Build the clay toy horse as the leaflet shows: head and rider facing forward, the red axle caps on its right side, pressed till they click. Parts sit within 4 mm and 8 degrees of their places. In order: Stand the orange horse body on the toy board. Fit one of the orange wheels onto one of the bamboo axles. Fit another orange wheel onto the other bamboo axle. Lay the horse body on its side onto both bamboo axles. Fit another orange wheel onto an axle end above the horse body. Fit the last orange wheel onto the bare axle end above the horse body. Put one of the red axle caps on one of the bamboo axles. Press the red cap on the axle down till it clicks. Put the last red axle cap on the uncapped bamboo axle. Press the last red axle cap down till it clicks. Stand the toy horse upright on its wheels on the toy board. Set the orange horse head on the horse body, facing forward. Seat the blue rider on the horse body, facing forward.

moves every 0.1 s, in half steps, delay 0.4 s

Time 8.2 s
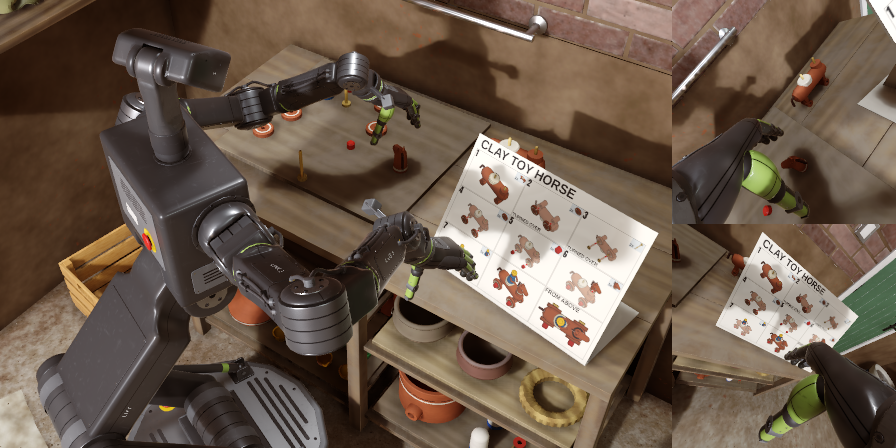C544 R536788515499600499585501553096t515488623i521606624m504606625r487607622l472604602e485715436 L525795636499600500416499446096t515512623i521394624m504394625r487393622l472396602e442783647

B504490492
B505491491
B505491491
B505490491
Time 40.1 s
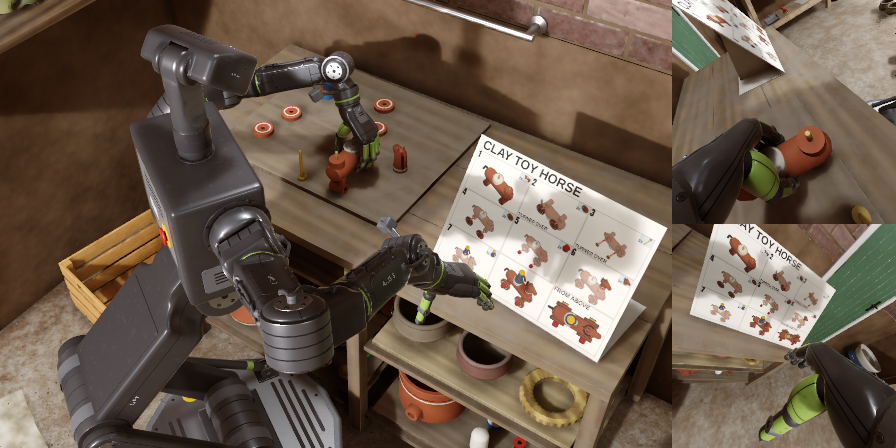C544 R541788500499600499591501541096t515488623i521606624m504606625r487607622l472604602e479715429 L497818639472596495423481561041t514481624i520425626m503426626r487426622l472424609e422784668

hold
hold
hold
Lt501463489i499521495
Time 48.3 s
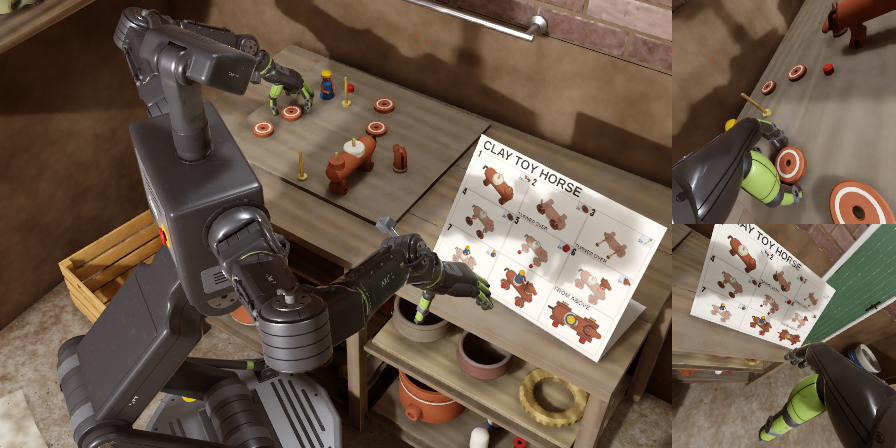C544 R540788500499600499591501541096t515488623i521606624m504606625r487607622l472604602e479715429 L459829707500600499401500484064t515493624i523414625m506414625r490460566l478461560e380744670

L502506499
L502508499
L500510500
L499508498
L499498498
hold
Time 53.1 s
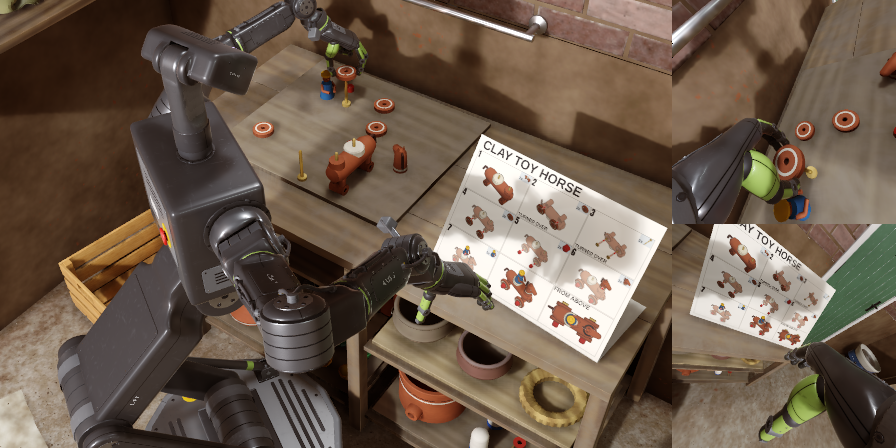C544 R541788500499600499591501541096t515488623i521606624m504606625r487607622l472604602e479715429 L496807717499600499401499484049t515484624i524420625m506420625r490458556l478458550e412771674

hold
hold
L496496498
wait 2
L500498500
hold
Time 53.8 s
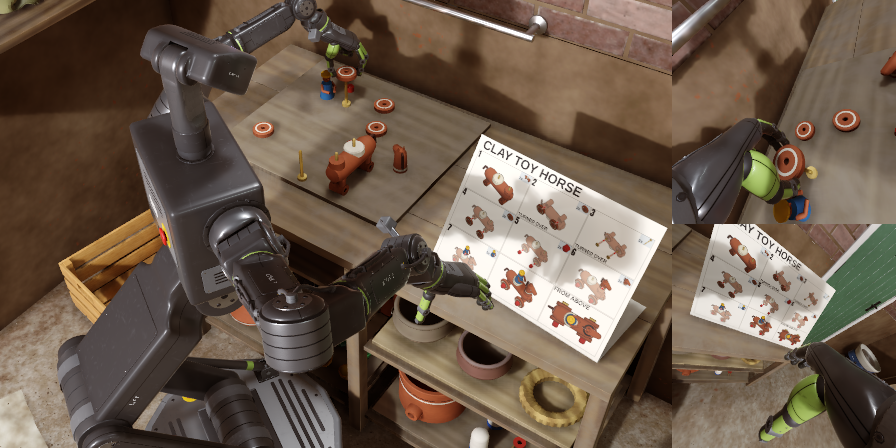C544 R540788500499600499591501541096t515488623i521606624m504606625r487607622l472604602e479715429 L496807717500600500401499484049t515484624i524420625m506420625r490458556l478458550e412771673

L499498498
L499500498
L499502498
L499506498498500501500
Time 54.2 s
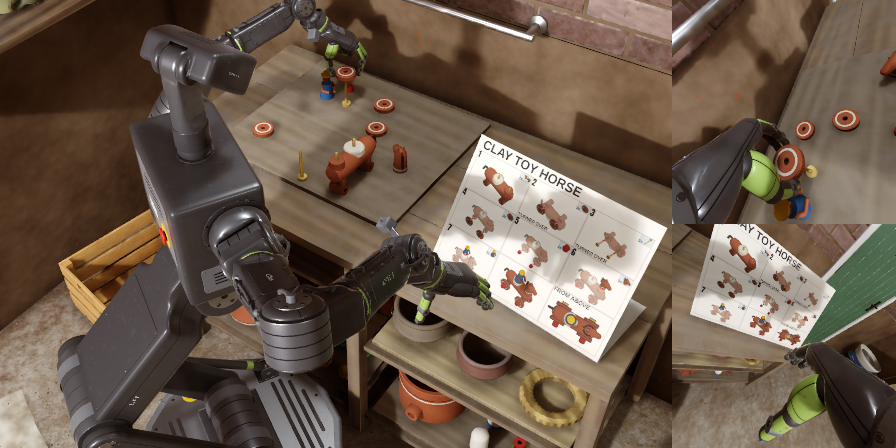C544 R540788500499600499591501541096t515488623i521606624m504606625r487607622l472604602e479715429 L496807717500600500401500484049t515484624i524420625m506420625r490458556l478458550e412771673

L499508498
L499508498
L499506498
L499506498
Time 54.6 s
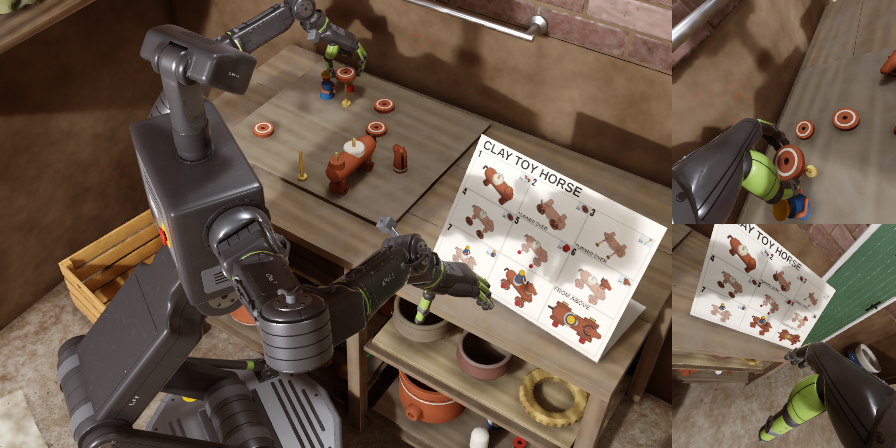C544 R540788500499600499591501541096t515488623i521606624m504606625r487607622l472604602e479715429 L496808717499600500401499484049t515484624i524420625m506420625r490458556l478458550e412771673

L499506498
L499506498
L500504500
hold
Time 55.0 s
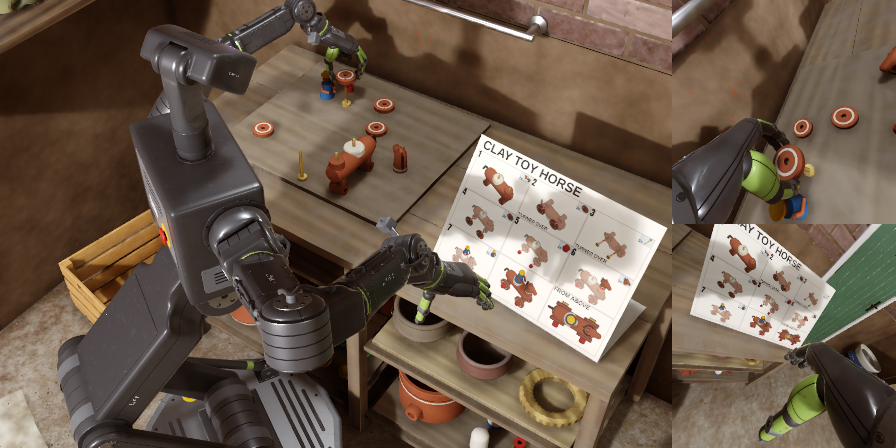C544 R540788500499600499591501541096t515488623i521606624m504606625r487607622l472604602e479715429 L495810717499600499401499484049t515484624i524420625m506420625r490458556l478458550e412772673

hold
L499498498
hold
L499500498
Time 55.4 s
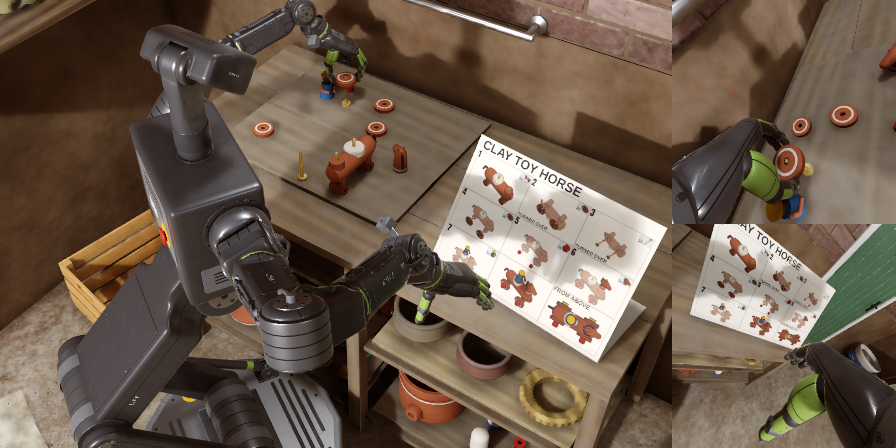C544 R540788500499600499591501541096t515488623i521606624m504606625r487607622l472604602e479715429 L495812717499600499401499484049t515484624i524420625m506420625r490458556l478458550e412772673

L499512498
L500530500
L500548500
L499556498
L496550495
L494538492
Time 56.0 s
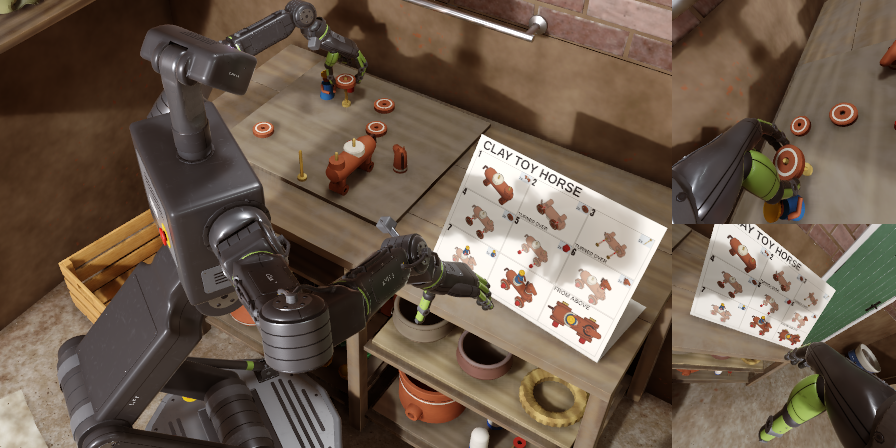C544 R540788500499600499591501541096t515488623i521606624m504606625r487607622l472604602e479715429 L495814717499600499401499484049t515484624i524420625m506420625r490458556l478458550e412773673

L479520478e463496500
L464508464
L452500461
L444498464
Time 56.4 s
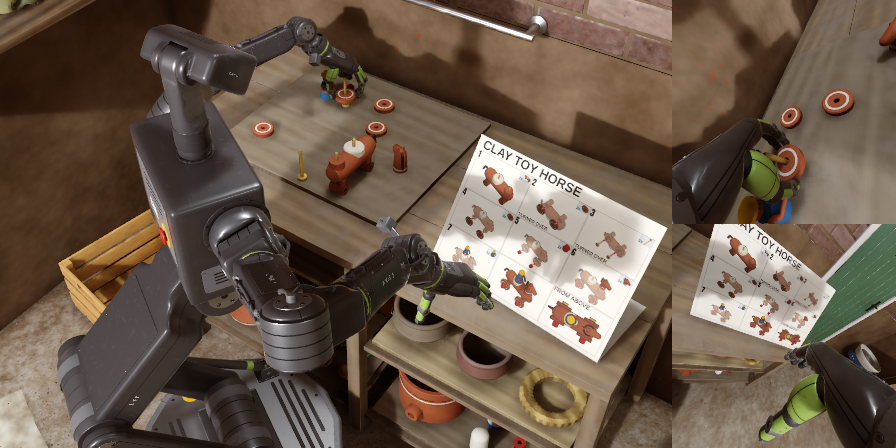C544 R540788500499600499591501541096t515488623i521606624m504606625r487607622l472604602e479715429 L495826717499600499401499484049t515484624i524420625m506420625r490458556l478458550e412777671

L437496484
L432498502
L434498511
L441500511
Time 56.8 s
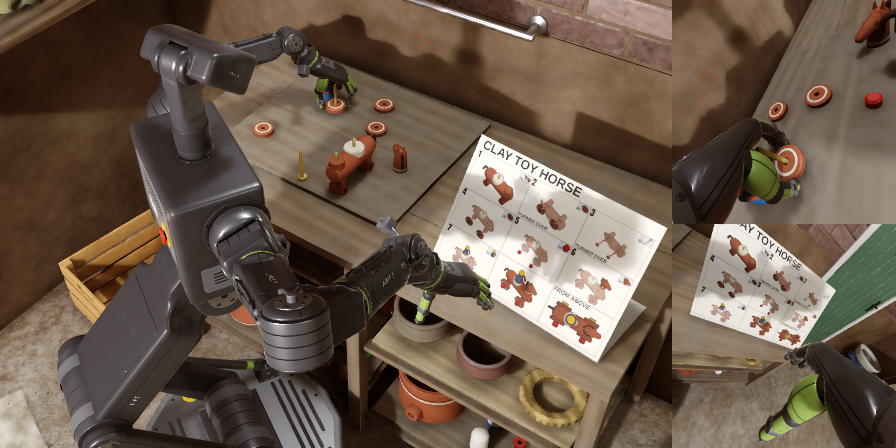C544 R540788500499600499591501541096t515488623i521606624m504606625r487607622l472604602e479715429 L487828710499600499401499484049t515484624i524420625m506420625r490458556l478458550e401775672

L463500507
L484500502t501487498i499508499m500507499r500499500
L496500501t500496500i500503500m500502500r500499500
Lt500501500i500499500m500499500r500501500
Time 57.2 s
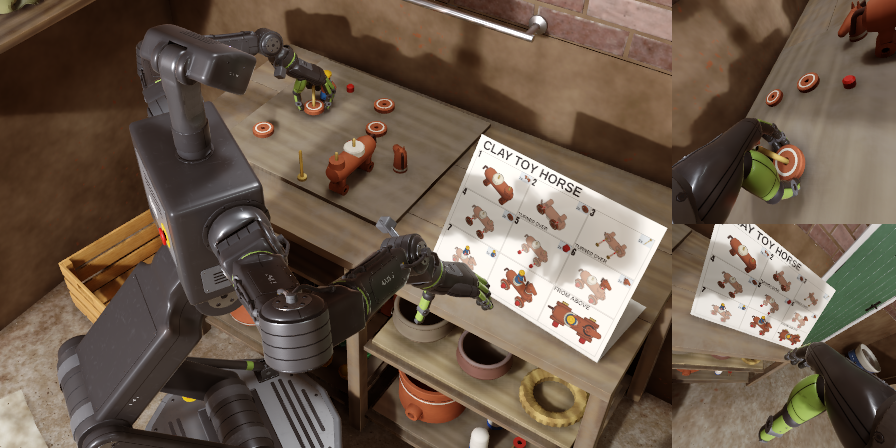C544 R540788500499600499591501541096t515488623i521606624m504606625r487607622l472604602e479715429 L472828710499600499401499484049t515484624i524420625m506420625r490458556l478458550e387764671

Lt500503500i500496500m500497500r500501500
Lt500504500i500495500m500495500
Lt500503500
Lt500503500i500499500m500499500r500500502l500501501
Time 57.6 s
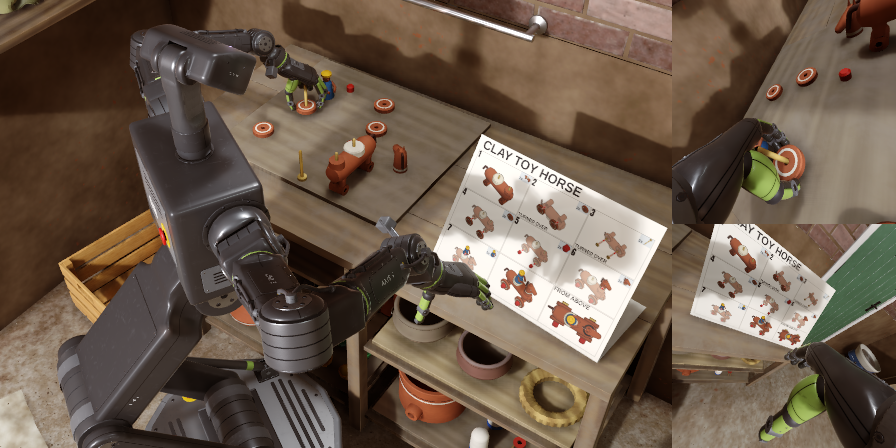C544 R540788500499600499591501541096t515488623i521606624m504606625r487607622l472604602e479715429 L469828711499600499401499484051t515485624i524419626m506419625r490457556l478458550e385759671

Lt500502500i500501500l501502505
Lr500501506l500501504
Lt500501500r500501504l501502504
Ll500501504
Lr500502503l501501504
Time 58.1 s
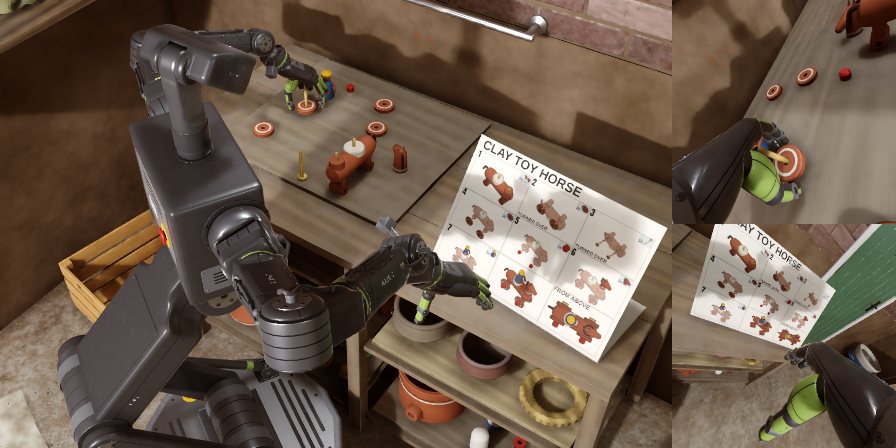C544 R540788500499600499591501541096t515488623i521606624m504606625r487607622l472604602e479715429 L469828711499600499401499484059t515489624i524415626m506415625r490458556l478458551e385759671

Lr500501503
Lr500501503
Ll500500501
Lr500499502
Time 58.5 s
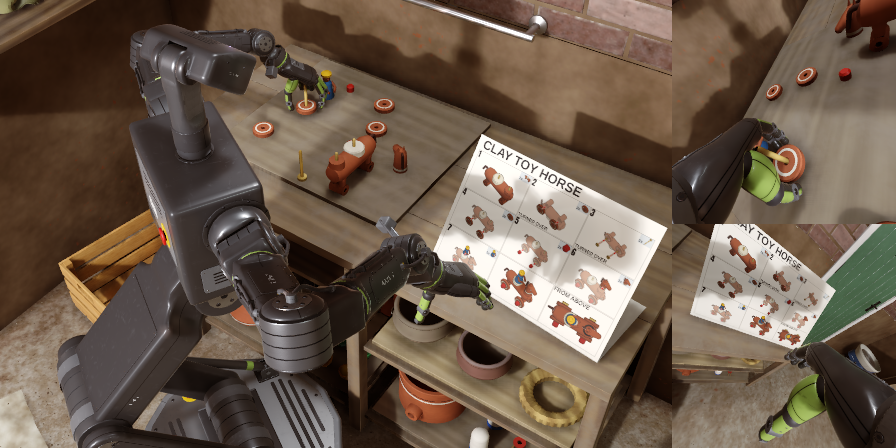C544 R540788500499600499591501541096t515488623i521606624m504606625r487607622l472604602e479715429 L469828711499600499401499484060t515490624i524416626m506416625r490459561l478461556e385759671

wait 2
L502488499
L500474497
L496454491
L489442481500504500500t500502500i500498500m500498500
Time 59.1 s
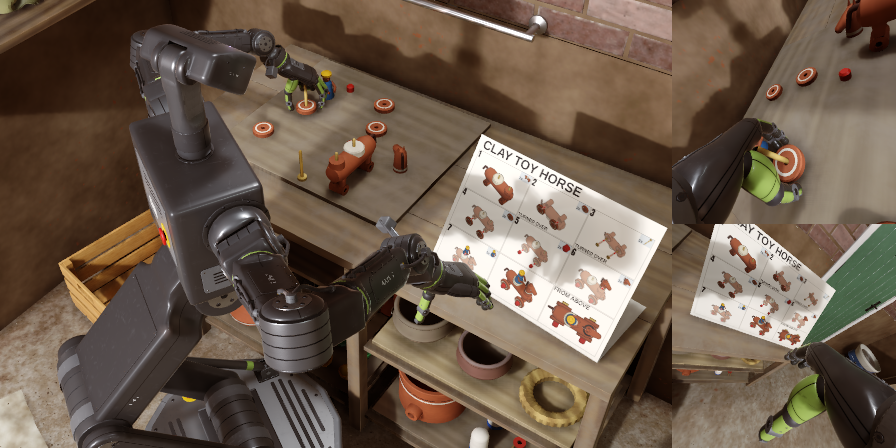C544 R540788500499600499591501541096t515488623i521606624m504606625r487607622l472604602e479715429 L469828711499600499401499484060t515490624i524416626m506416625r490460566l478461559e385759671

L478438459500510500500e483398490
L467444440500516500500t500502500
L454456432500518500500
L446472433500518500500
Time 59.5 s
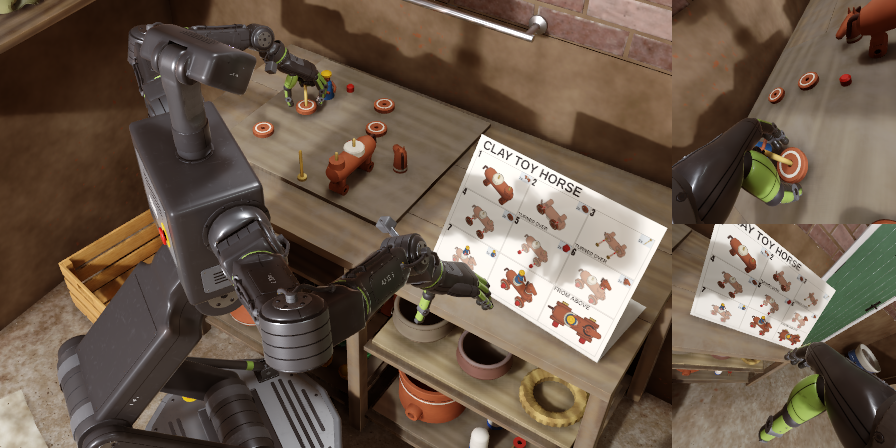C544 R540788500499600499591501541096t515488623i521606624m504606625r487607622l472604602e479715429 L468823710499600499401499484060t515490624i524416626m506416625r490460566l478461559e384754671

L436500450500518500500
L428528468498516501500
L432546480498514501500
L443550489500512500500
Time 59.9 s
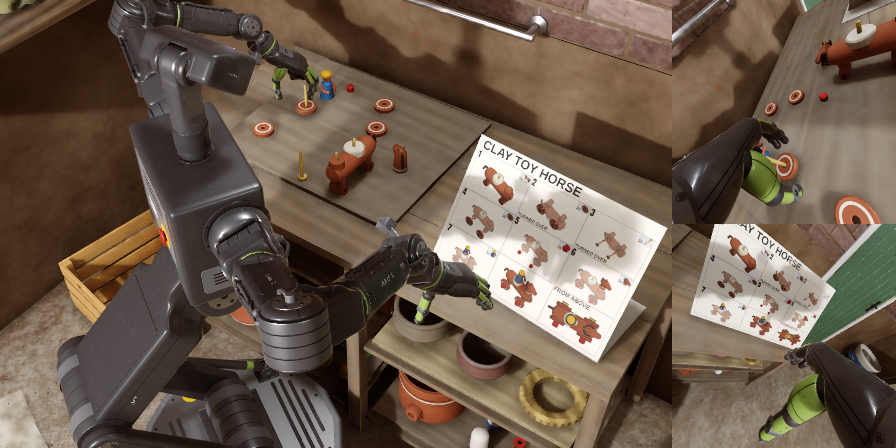C544 R540788500499600499591501541096t515488623i521606624m504606625r487607622l472604602e478715429 L461812699499600500400499495063t515492624i524414626m506414625r490460566l478461559e379731667

L465540493
L485524496500504503500
L496512498500502503500
hold
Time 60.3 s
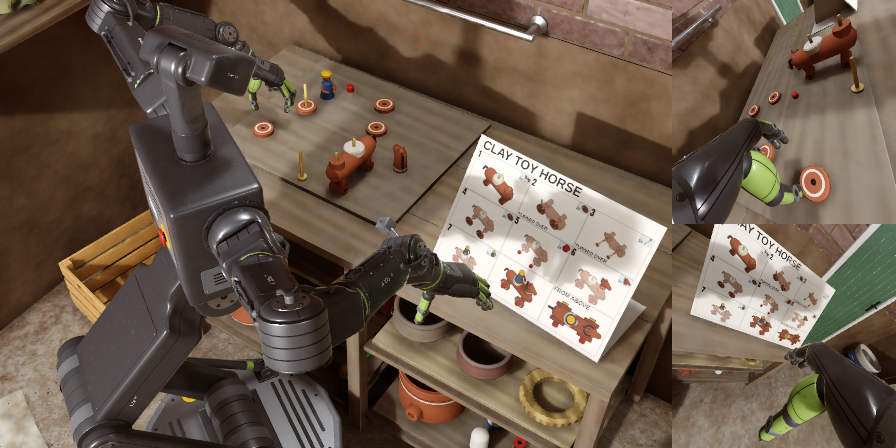C544 R540788500499600499591501541096t515488623i521606624m504606625r487607622l472604602e478715429 L446816691499600500400499506064t515492624i524414626m506414625r490460566l478461559e370727661

hold
hold
hold
L501504502
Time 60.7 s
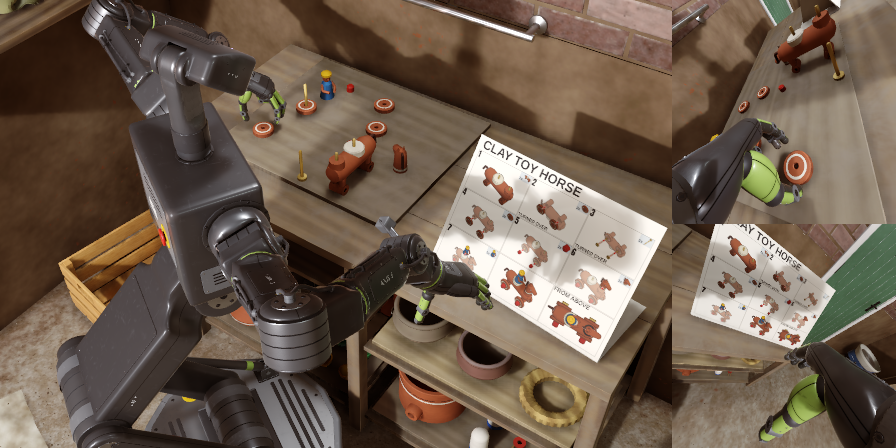C544 R540788500499600499591501541096t515488623i521606624m504606625r487607622l472604602e478715429 L441822690499600500401499510064t515492624i524414626m506414625r490460566l478461559e369730661

L501514502
L501526502
L502532499
L502528499
L500518500
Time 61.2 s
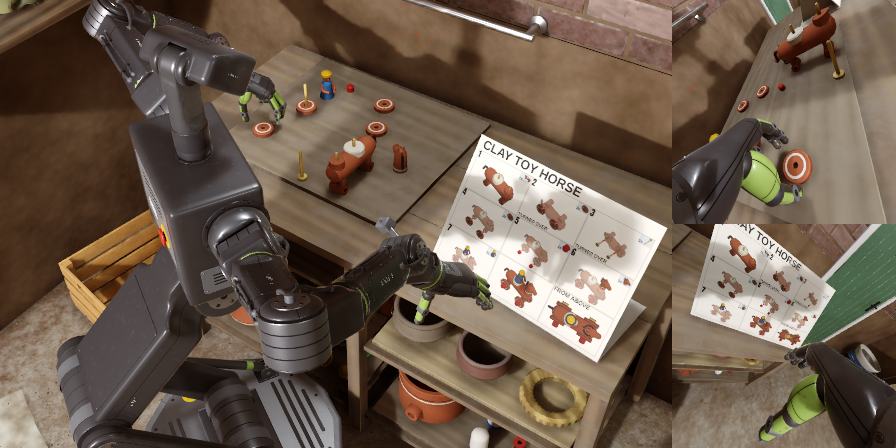C544 R540788500499600499591501541096t515488623i521606624m504606625r487607622l472604602e478715429 L441823690498600500400499510064t515492624i524414626m506414625r490460566l478461559e369730661

L500508500
hold
hold
Lt500494500i500505500m500506500
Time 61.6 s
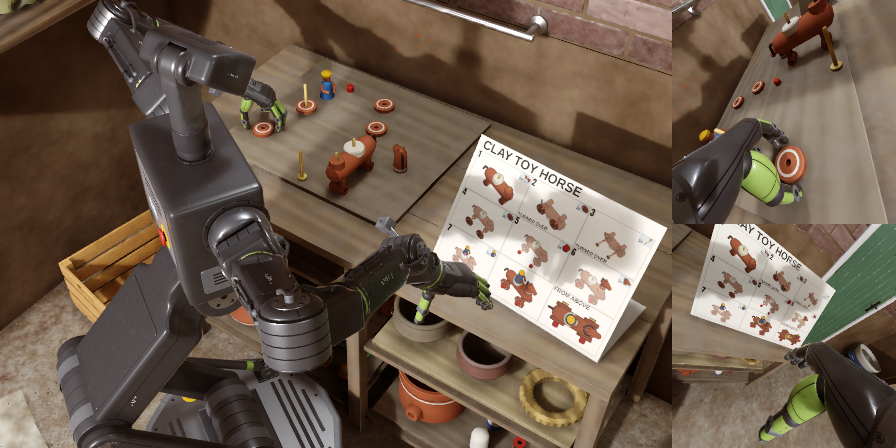C544 R540788500499600499591501541096t515488623i521606624m504606625r487607622l472604602e478715429 L441829690499600499400499510064t515492624i524414626m506414625r490460566l478461559e370734663

Lt500488500i500511500m500512500
Lt500494500i500507500m500508500
Lt500497500i500501500m500501500r500500499
Lt501490499i499501500m500502499r500500497l501499498
Lt501483497i499505499m500505498
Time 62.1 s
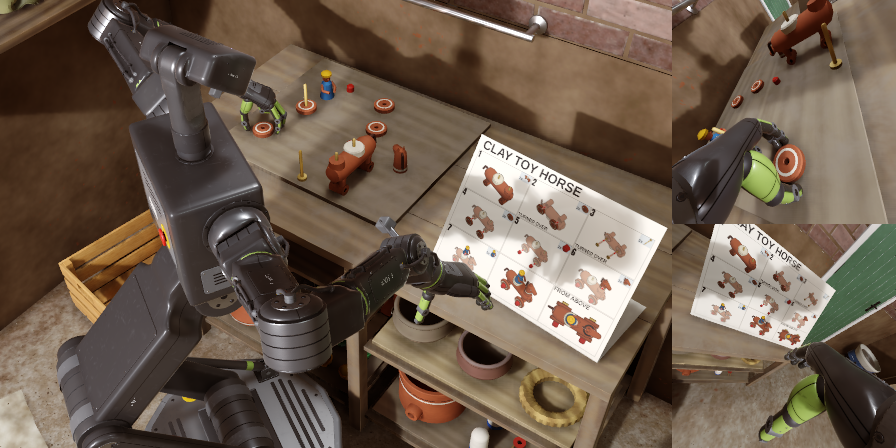C544 R540788500499600499591501541096t515488623i521606624m504606625r487607622l472604602e478715429 L441830690499600500400499510058t515490625i524416626m506417625r490460566l478461559e370734663

Lm500506498r500500497l501499497
Lt500483497i499510499m500511498r500500497
Li499511499l500500498
Lr500500497l500500498
Li499509499l500500498
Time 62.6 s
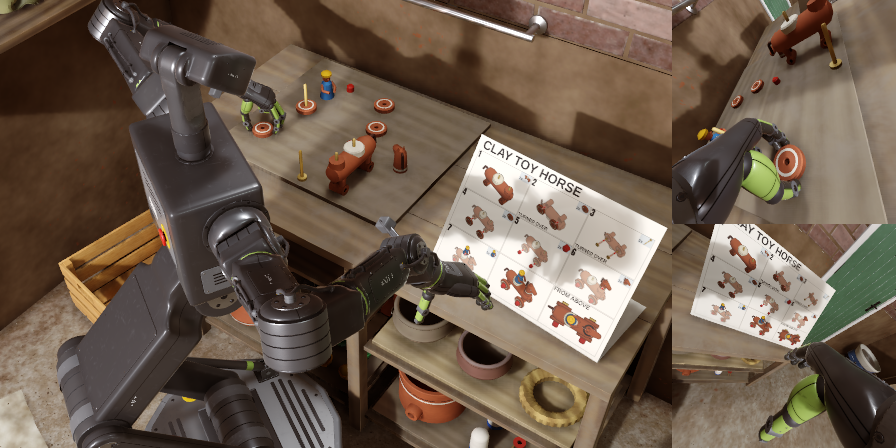C544 R540788500499600499591501541096t515488623i521606624m504606625r487607622l472604602e478715429 L441830690499600500401499510050t515485624i524420626m506420625r490460564l479460558e370734663

hold
L502488499m500509498r500499497l500499498
L502476496
L508462484500504500500
L517450468500510500500t501483497r500499498l500499498
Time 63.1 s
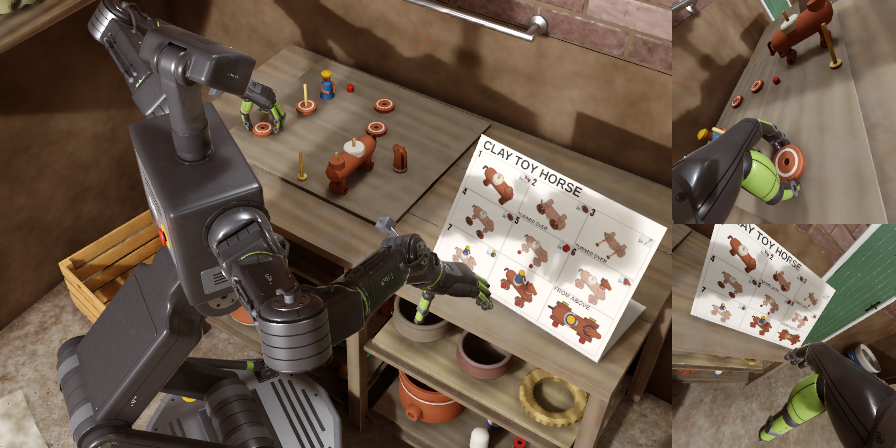C544 R540788500499600499591501541096t515488623i521606624m504606625r487607622l472604602e478715429 L441830690499600500400499510049t515485624i524421625m506421625r490460560l479460554e370734663

L527442446501518502500
L537444429498524501500
L543446422498526501500r499498499
L544450421500526500500
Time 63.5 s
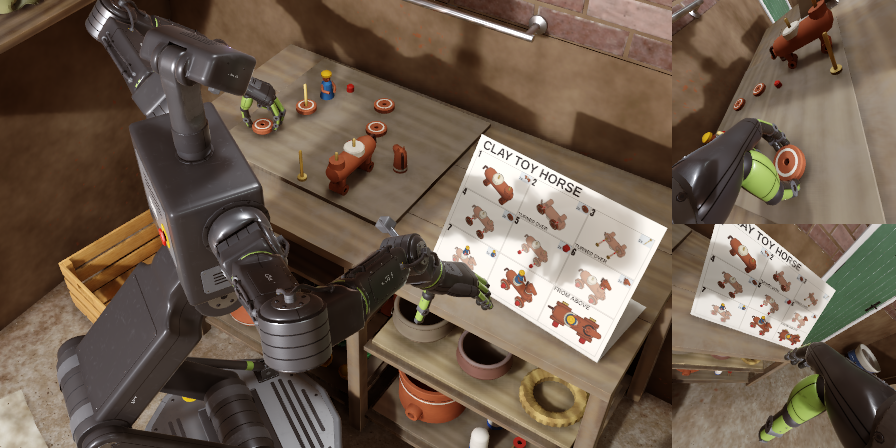C544 R540788500499600499591501541096t515488623i521606624m504606625r487607622l472604602e478715429 L442826689499600500401499511049t515485624i524421625m506420625r490459557l478459552e369732662

L545460418500526500500
L548468416499526498500
L552476415497526500500
L555482416498526501500
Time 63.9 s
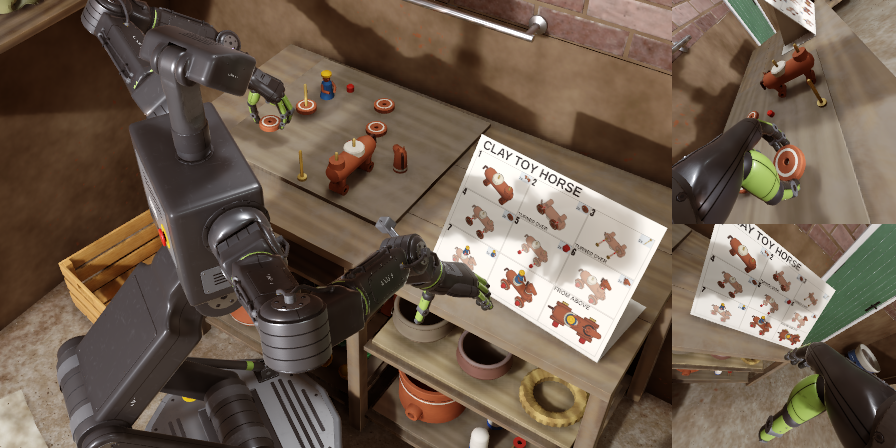C544 R540788500499600499591501541096t515488623i521606624m504606625r487607622l472604602e478715429 L449814674498600500404498527049t515485624i524421625m506420625r490458556l478458551e369726660

L548490426500522500500
L538498443499518498500
L523504464
L510508483499504498500
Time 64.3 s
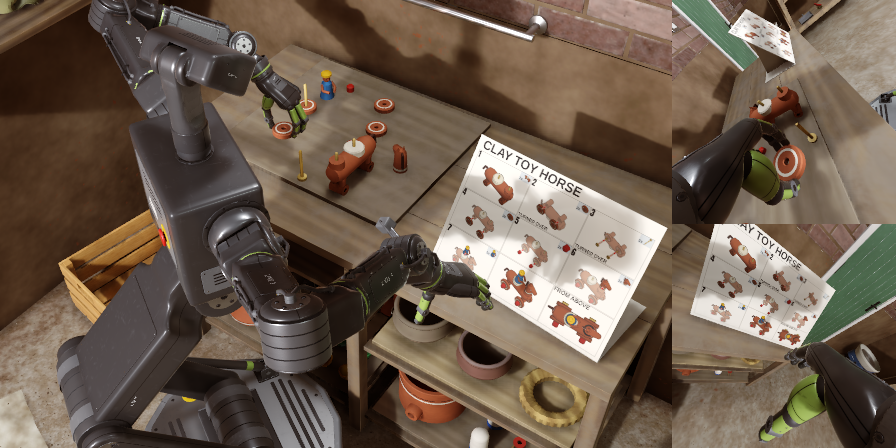C544 R540788500499600499591501541096t515488623i521606624m504606625r487607622l472604602e479715429 L459806656498600500411498546049t515485624i524421625m506420625r490457555l478458551e373726662

L504506495
hold
hold
hold
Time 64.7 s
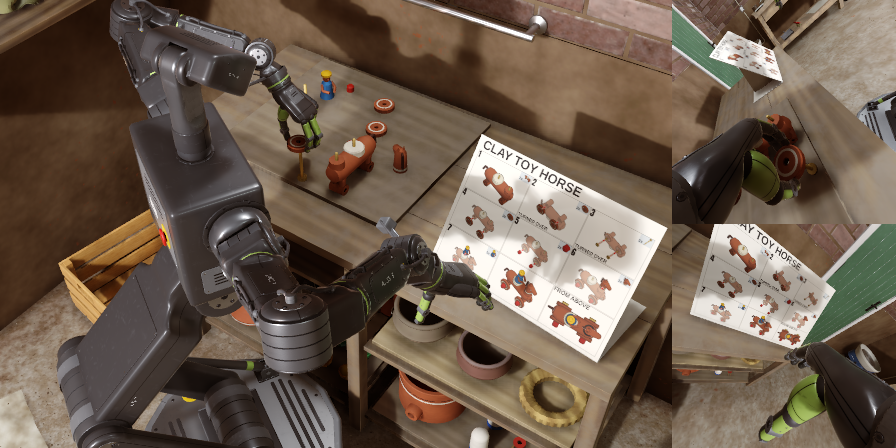C544 R540788500499600499591501541096t515488623i521606624m504606625r487607622l472604602e478715429 L467806643498600500418498557049t515485624i524421625m506420625r490457555l478458551e379737668

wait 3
L500502500
L500506500
L502508499
L502508499
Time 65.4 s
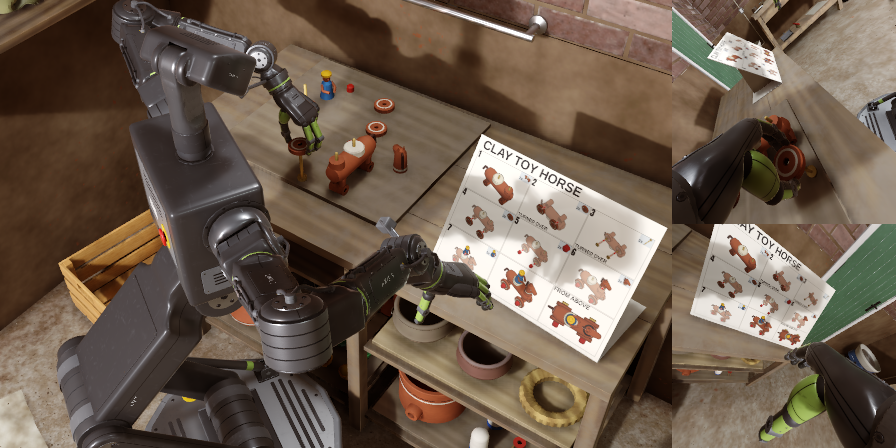C544 R540788500499600499591501541096t515488623i521606624m504606625r487607622l472604602e478715429 L468807643499600500419499558049t515485624i524421625m506420625r490457555l478458551e379738669

L500508500
L500508500
L502508499
L502508499t502483498
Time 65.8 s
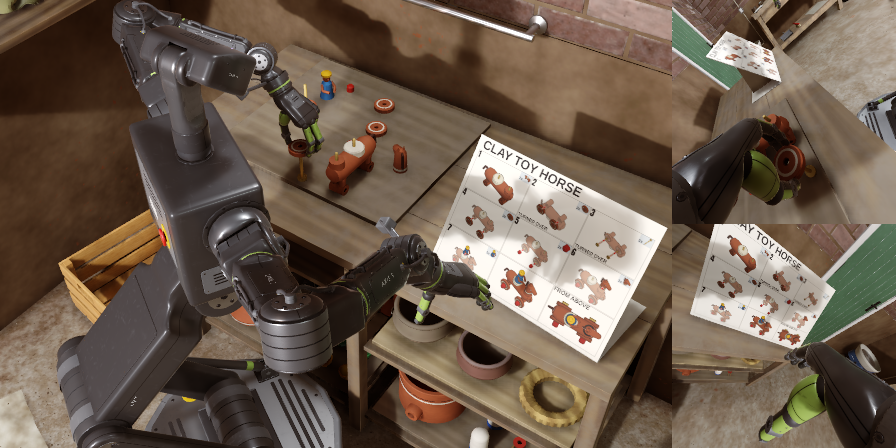C544 R540788500499600499591501541096t515488623i521606624m504606625r487607622l472604602e478715429 L468808643499600500419499558049t515485624i524421625m506420625r490457555l478458551e379739669

L500506500
L500506500
hold
hold
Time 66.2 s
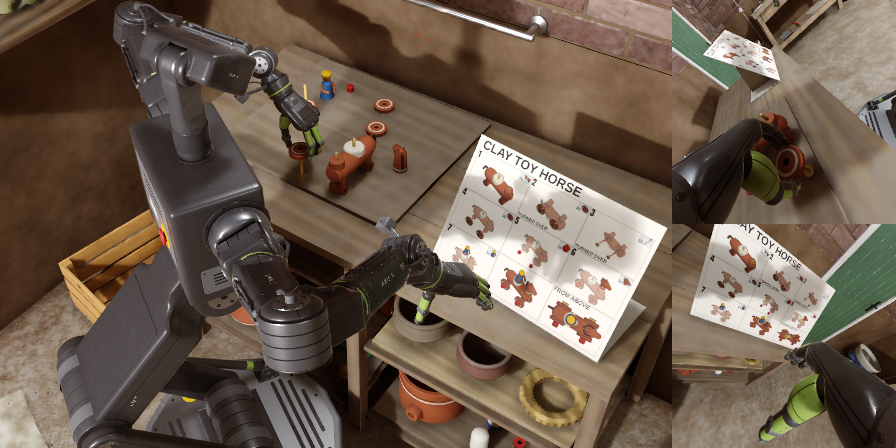C544 R540788500499600499591501541096t515488623i521606624m504606625r487607622l472604602e478715429 L468810642499600500419499558049t515485624i524421625m506420625r490457555l478458551e380740669

hold
L500512500
L501530502
L501546502
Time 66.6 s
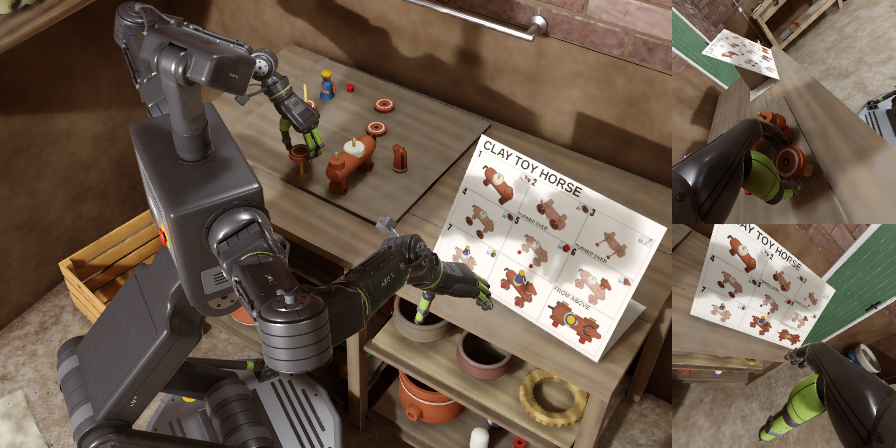C544 R540788500499600499591501541096t515488623i521606624m504606625r487607622l472604602e478715429 L468812642499600500419499558049t515485624i524421625m506421625r490457555l478458551e380740669

L500556500
L500552500
L502540503500496500500
L509524523500488500500
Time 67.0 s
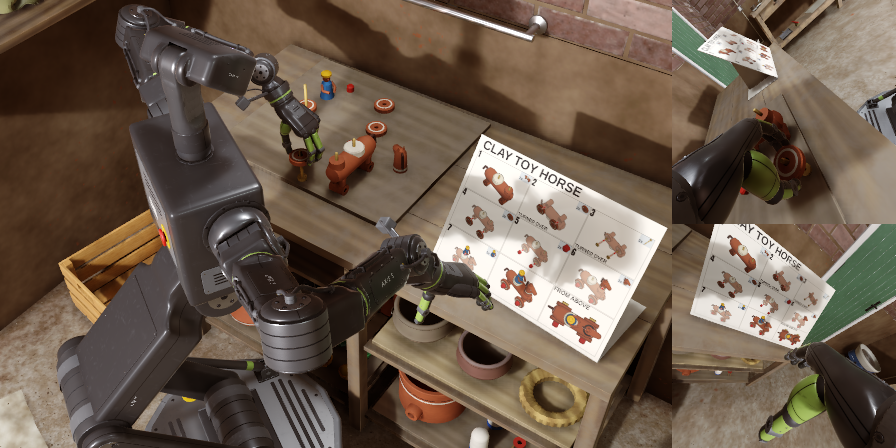C544 R540788500499600499591501541096t515488623i521606624m504606625r487607622l472604602e478715429 L468816643498600500419499558049t515485624i524421625m506421625r490457555l478458551e381742670

L515512541500482500500
L521502554502476499500
L526498563502470499500
L525498566500470500500
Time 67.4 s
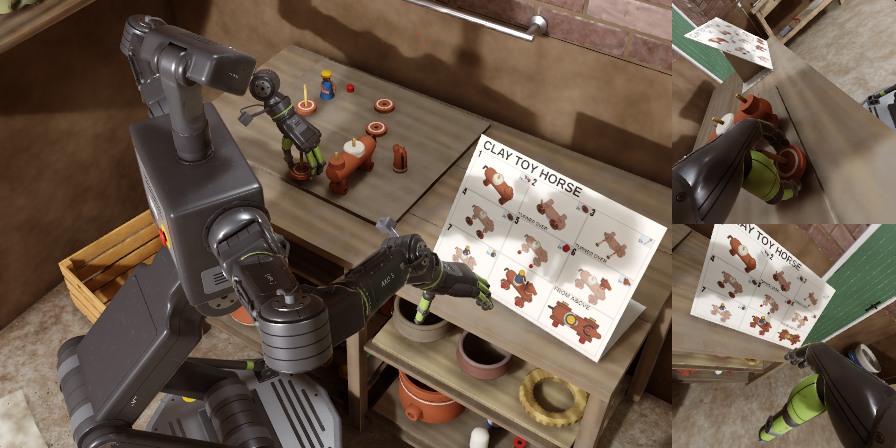C544 R540788500499600499591501541096t515488623i521606624m504606625r487607622l472604602e478715429 L468827644498600500417499556049t516485624i524421625m506421625r490457555l478458551e382749671

L524498567500470500500
L525498568502468499500
L526498567502468499500
L525498566500470500500
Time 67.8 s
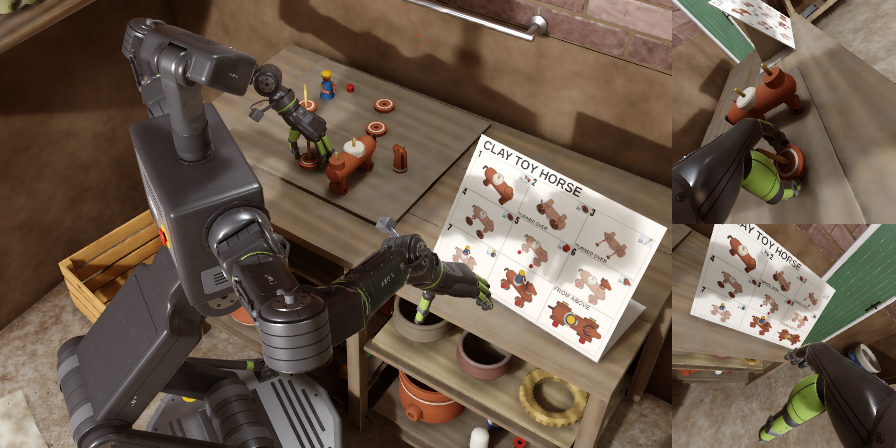C544 R540788500499600499591501541096t515488623i521606624m504606625r487607622l472604602e478715429 L473828656499600500408499539049t516485624i524421625m506421625r490457555l478458551e383751671

L525496566500470500500t500482497
L525496566502470499500
L524498564503470500500
L522500561503472500500
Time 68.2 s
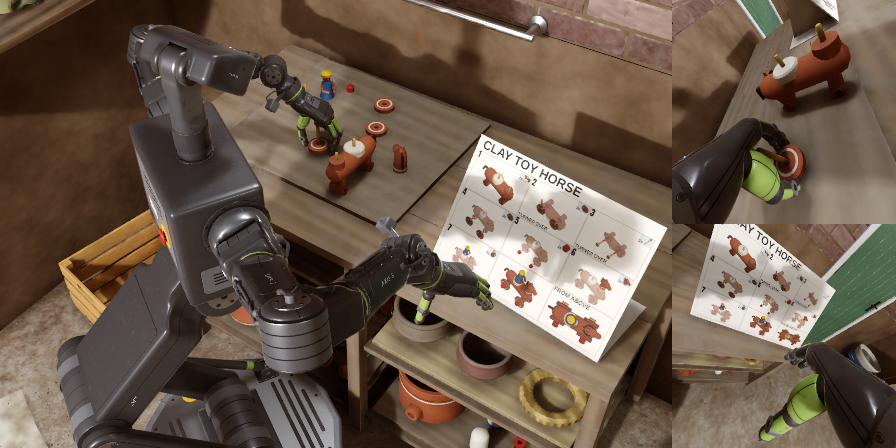C544 R540788500499600499591501541096t515488623i521606624m504606625r487607622l472604602e478715429 L478828671499600500401499516049t516485624i524421625m506421625r490457555l478458551e384756671

L520500552502476499500
L513500532500484500500
L505500514t501487498i500506499m500507498
L501498502502498499500t500496500i500502500m500502500
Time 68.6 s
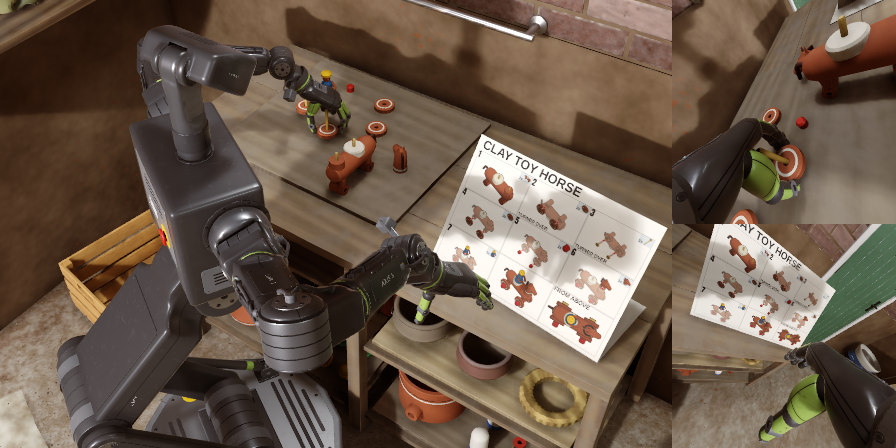C544 R540788500499600499591501541096t515488623i521606624m504606625r487607622l472604602e478715429 L484828685499600500400499493049t515485624i524421625m506420625r490457555l478458551e388763672

Lt500501500i500499500m500499500
Lt500503500i500497500m500497500
Lt500504500i500495500m500495500
hold
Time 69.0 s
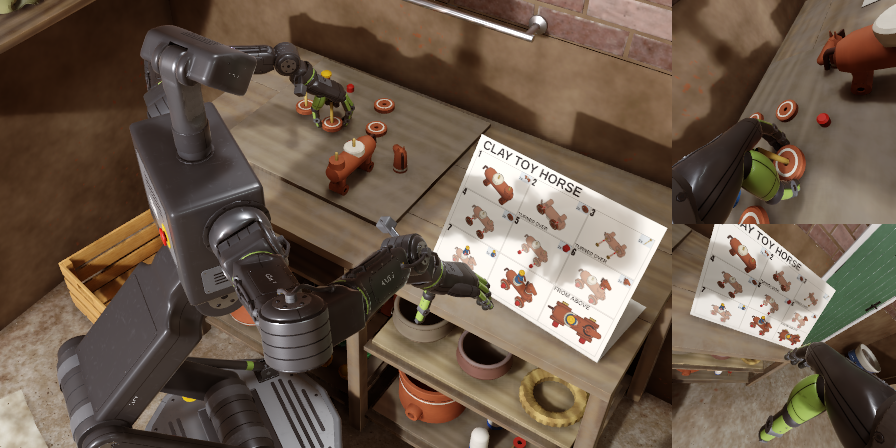C544 R540788500499600499591501541096t515488623i521606624m504606625r487607622l472604602e478715429 L486829691499600499401499483049t515485624i524421625m506420625r490457555l478458551e391767672

Lt500503500m500498500r500501502l500501501
Lr500502504l500502504
Lr501504505l501503504
Lr500502506l501501505
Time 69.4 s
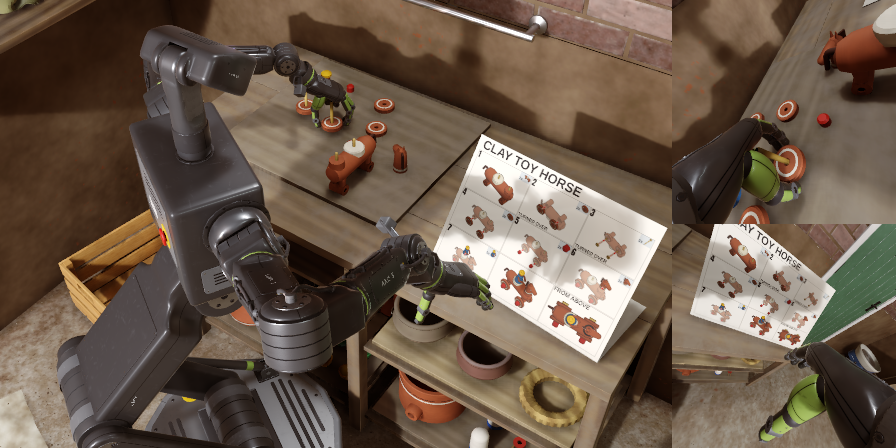C544 R540788500499600499591501541096t515488623i521606624m504606625r487607622l472604602e478715429 L486828691499600500401499483057t515489624i524417625m506416625r490457555l478458551e391767672

hold
Ll501500503
Lr500500502l501501502
L500498500r500500502l500500502
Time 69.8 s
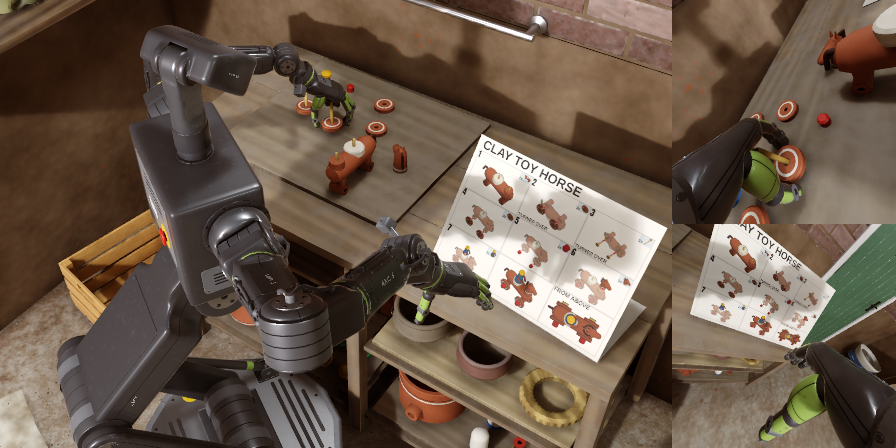C544 R540788500499600499591501541096t515488623i521606624m504606625r487607622l472604602e478715429 L486828691499600500401499483060t515491624i524415625m506415625r490460560l478461554e391767672

L500488500r500500502l500500502
L500474500r500500502
L500458497498496501500
L501452494494492502500t500506500i499494500m500494500
L501460492488486504500t500508500i499492500m500492500
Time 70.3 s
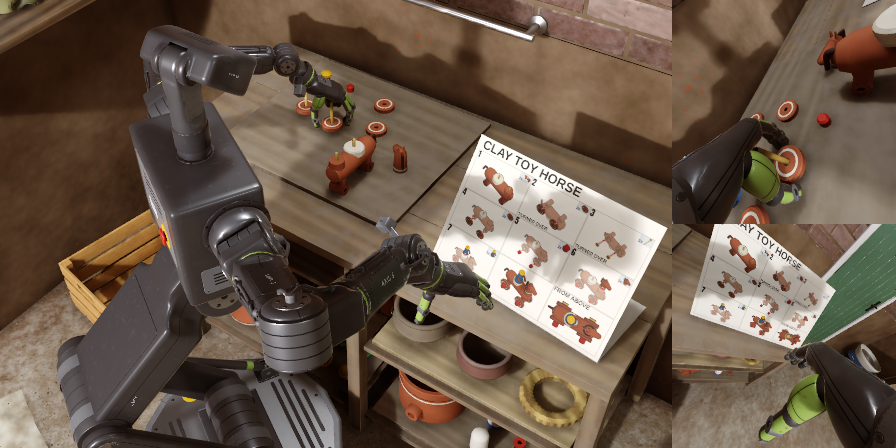C544 R540788500499600499591501541096t515488623i521606624m504606625r487607622l472604602e478715429 L486828691499600500401499483060t515491624i524415625m506415625r490460564l479461558e391767672

L501472487481480504500
L500480483476476505500i500497500
L500486483475474506500
L502488482475472506500
